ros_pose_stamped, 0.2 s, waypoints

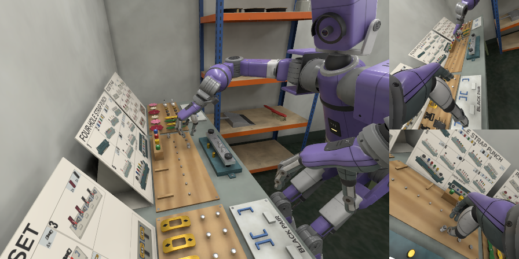R 572 -207 72, 0 0 -100, 100 1 0, 22, tips 15 28 124, 24 65 126, 7 65 125, -10 40 66. L 411 315 186, 0 -1 -100, -59 81 -1, 96, tips 15 12 123, 21 -106 124, 4 -106 125, -13 -107 122. Base. Camera 696 554 478, -18 -88 -45, -98 21 -3
right_pose: {position: {x: 0.5720, y: -0.2071, z: 0.0721}, orientation: {x: -0.703, y: -0.711, z: -0.001, w: 0.001}}
right_gripper: {position: 0.0219}
right_thumb: {thumb_x: 0.0147, thumb_y: 0.0283, thumb_z: 0.1244}
right_index: {index_x: 0.0236, index_y: 0.0654, index_z: 0.1258}
right_middle: {middle_x: 0.0066, middle_y: 0.0649, middle_z: 0.1254}
right_ring: {ring_x: -0.0098, ring_y: 0.0399, ring_z: 0.0662}
left_pose: {position: {x: 0.4113, y: 0.3148, z: 0.1858}, orientation: {x: -0.310, y: 0.951, z: -0.004, w: 0.001}}
left_gripper: {position: 0.0960}
left_thumb: {thumb_x: 0.0150, thumb_y: 0.0120, thumb_z: 0.1231}
left_index: {index_x: 0.0211, index_y: -0.1057, index_z: 0.1242}
left_middle: {middle_x: 0.0040, middle_y: -0.1062, middle_z: 0.1253}
left_ring: {ring_x: -0.0126, ring_y: -0.1069, ring_z: 0.1215}
base: {forward: 0.0000, left: 0.0000, turn_left: 0.000}

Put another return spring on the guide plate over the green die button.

right_pose: {position: {x: 0.5710, y: -0.2070, z: 0.0711}, orientation: {x: -0.704, y: -0.711, z: -0.001, w: 0.001}}
right_thumb: {thumb_x: 0.0149, thumb_y: 0.0288, thumb_z: 0.1244}
right_index: {index_x: 0.0236, index_y: 0.0655, index_z: 0.1258}
right_middle: {middle_x: 0.0066, middle_y: 0.0650, middle_z: 0.1254}
right_ring: {ring_x: -0.0099, ring_y: 0.0399, ring_z: 0.0662}
left_pose: {position: {x: 0.4113, y: 0.3148, z: 0.1856}, orientation: {x: -0.310, y: 0.951, z: -0.004, w: 0.001}}
base: {forward: -0.0002, left: -0.0001, turn_left: 0.000}
